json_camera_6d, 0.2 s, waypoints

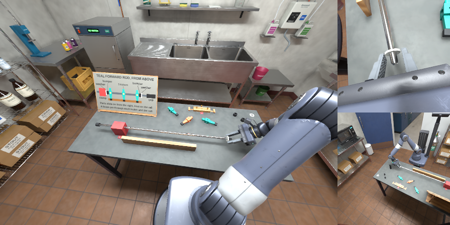R 363 159 677, -69 41 59, 13 -74 66, 36. Base. Head 8 48. Camera 1526, 0 -67 -74
{"arm": {"position": [0.363, 0.159, 0.677], "rotation": [-0.709, -0.534, -0.461, 0.127, -0.740, 0.661], "gripper": 0.036}, "base": [0.000, 0.000, 0.000], "head": [0.140, 0.838]}

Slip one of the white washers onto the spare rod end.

{"arm": {"position": [0.363, 0.159, 0.677], "rotation": [-0.709, -0.533, -0.462, 0.127, -0.740, 0.661], "gripper": 0.046}, "base": [0.000, 0.000, 0.000], "head": [0.139, 0.838]}
